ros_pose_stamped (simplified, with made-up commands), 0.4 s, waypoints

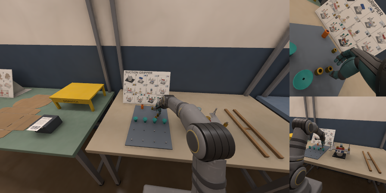R 582 121 42, 0 0 -100, 96 28 0, 28, tips 12 19 105, 20 60 105, 5 60 106. Base. Camera 28 168 562, 82 9 -57, 11 -99 0
pose: {position: {x: 0.5816, y: 0.1210, z: 0.0417}, orientation: {x: -0.601, y: -0.799, z: -0.002, w: 0.001}}
gripper: {position: 0.0284}
thumb: {thumb_x: 0.0121, thumb_y: 0.0191, thumb_z: 0.1046}
index: {index_x: 0.0199, index_y: 0.0602, index_z: 0.1053}
middle: {middle_x: 0.0053, middle_y: 0.0599, middle_z: 0.1058}
base: {forward: 0.0000, left: 0.0000, turn_left: 0.000}

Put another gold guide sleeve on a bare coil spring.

pose: {position: {x: 0.5790, y: 0.1215, z: 0.0164}, orientation: {x: -0.604, y: -0.797, z: -0.002, w: -0.001}}
gripper: {position: 0.0150}
thumb: {thumb_x: 0.0126, thumb_y: 0.0267, thumb_z: 0.1047}
index: {index_x: 0.0199, index_y: 0.0531, index_z: 0.1053}
middle: {middle_x: 0.0052, middle_y: 0.0520, middle_z: 0.1052}
base: {forward: 0.0000, left: 0.0003, turn_left: 0.000}
